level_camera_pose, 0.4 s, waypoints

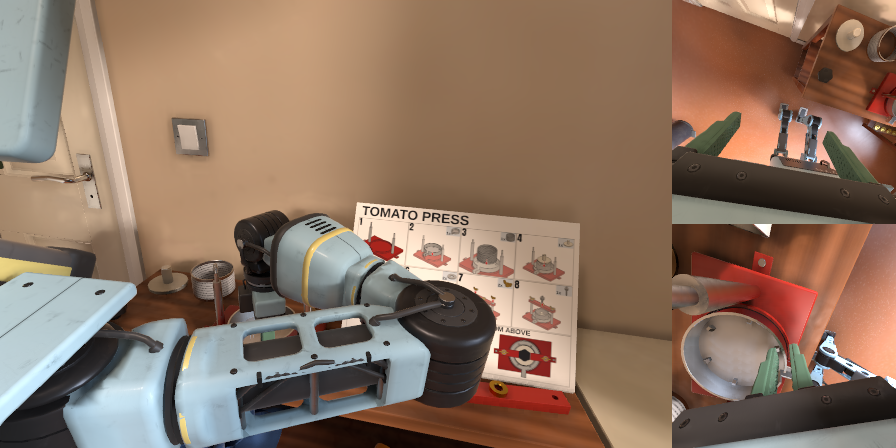R -109 430 508, -1 100 1, 31 1 -95, 16. L -615 134 572, 0 100 0, 99 0 -12, 110. Base. Camera 484, 1 36 93, 100 -4 0
R473607377499600501531501405016 L346533393500600500599500488110 B500500500

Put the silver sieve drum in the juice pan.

R466596386500600501543501410043
